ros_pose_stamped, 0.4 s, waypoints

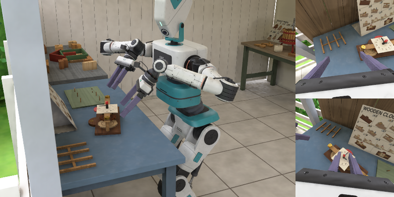R 454 11 201, 68 18 -71, 25 -97 -1, 32. L 503 284 184, 61 -26 -75, -39 -92 0, 127. Base. Camera 1038 1618 784, -41 -84 -36, -89 45 -1
right_pose: {position: {x: 0.4537, y: 0.0113, z: 0.2012}, orientation: {x: -0.918, y: -0.116, z: -0.376, w: 0.051}}
right_gripper: {position: 0.0318}
left_pose: {position: {x: 0.5031, y: 0.2841, z: 0.1839}, orientation: {x: 0.917, y: -0.186, z: 0.346, w: 0.070}}
left_gripper: {position: 0.1270}
base: {forward: 0.0000, left: 0.0000, turn_left: 0.000}

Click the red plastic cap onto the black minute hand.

right_pose: {position: {x: 0.4101, y: 0.0000, z: 0.2494}, orientation: {x: -0.918, y: -0.116, z: -0.375, w: 0.049}}
left_pose: {position: {x: 0.5030, y: 0.2842, z: 0.1839}, orientation: {x: 0.917, y: -0.185, z: 0.346, w: 0.070}}
